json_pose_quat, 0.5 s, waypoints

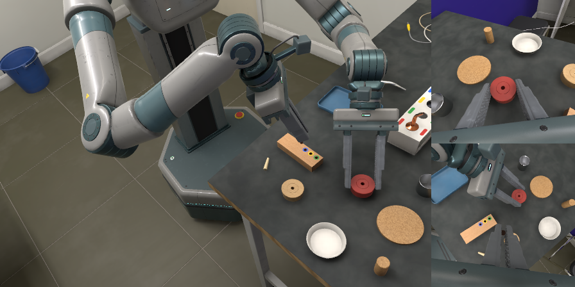R 675 -65 170, 23 29 -93, 79 -61 0, 8. L 788 9 33, 52 -51 -69, -70 -71 0, 50. Camera 1055 -401 753, -62 24 -75, 55 82 -19
{"right": {"position": [0.675, -0.065, 0.170], "rotation": [0.082, -0.882, -0.433, -0.168], "gripper": 0.008}, "left": {"position": [0.788, 0.009, 0.033], "rotation": [0.150, 0.850, -0.350, 0.365], "gripper": 0.050}}

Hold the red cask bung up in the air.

{"right": {"gripper": 0.000}, "left": {"position": [0.769, -0.025, 0.092], "rotation": [0.240, 0.729, -0.560, 0.313], "gripper": 0.040}}
